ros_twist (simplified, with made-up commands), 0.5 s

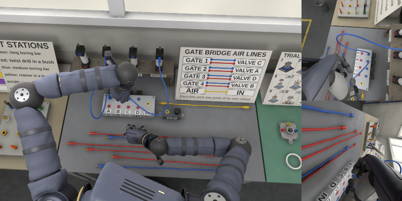R 413 44 94, 77 9 -63, -25 95 -17, 6, tips 17 32 106, 18 63 108, 6 43 74, -10 40 66, -22 39 60. L 524 80 291, 49 -27 -83, 50 -69 52, 6, tips 18 -31 106, 18 -62 107, 6 -43 74, -10 -40 66, -21 -40 59. Base. Camera 82 -48 1191, 40 2 -92, 5 -100 0

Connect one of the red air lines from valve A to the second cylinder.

right_twist: {linear: {x: -0.018, y: -0.159, z: 0.008}, angular: {x: -0.40, y: 0.37, z: 0.41}}
right_gripper: {position: 0.007}
right_thumb: {thumb_x: 0.000, thumb_y: 0.000, thumb_z: 0.000}
right_index: {index_x: 0.000, index_y: 0.000, index_z: 0.000}
right_middle: {middle_x: 0.000, middle_y: 0.000, middle_z: 0.000}
right_ring: {ring_x: 0.000, ring_y: 0.000, ring_z: 0.000}
right_little: {little_x: 0.000, little_y: 0.000, little_z: 0.000}
left_twist: {linear: {x: -0.139, y: 0.101, z: -0.002}, angular: {x: 0.23, y: 0.23, z: 0.52}}
left_gripper: {position: 0.006}
left_thumb: {thumb_x: 0.000, thumb_y: 0.000, thumb_z: 0.000}
left_index: {index_x: 0.000, index_y: 0.000, index_z: 0.000}
left_middle: {middle_x: 0.000, middle_y: 0.000, middle_z: 0.000}
left_ring: {ring_x: 0.000, ring_y: 0.000, ring_z: 0.000}
left_little: {little_x: 0.000, little_y: 0.000, little_z: 0.000}
cmd_vel: {linear: {x: 0.000, y: 0.000}, angular: {z: 0.000}}
